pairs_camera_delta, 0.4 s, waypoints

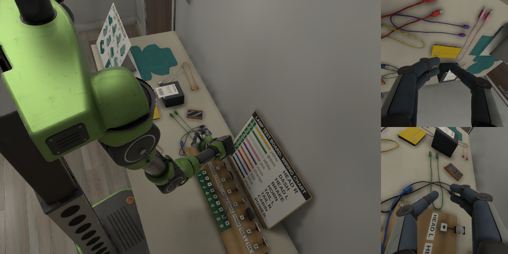R 41 39 1418, -24 -39 89, 75 -66 -8, 21, tips 0 -20 145, 12 19 147, -12 18 146. L -259 -104 1396, 10 15 98, -49 -85 18, 18, tips 0 18 145, 12 -17 146, -12 -17 146. Base. Camera 1252, 7 -59 -81

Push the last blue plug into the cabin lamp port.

R: position x=-72 y=+31 z=-18 rotation rx=+0.9 ry=+1.4 rz=+9.6 grip=-9 thumb thumb_x=+0 thumb_y=+5 thumb_z=-1 index index_x=+0 index_y=-3 index_z=-1 middle middle_x=+0 middle_y=-2 middle_z=+0 | L: position x=-1 y=+0 z=+0 | base forward=+0 left=+0 turn_left=+0.0
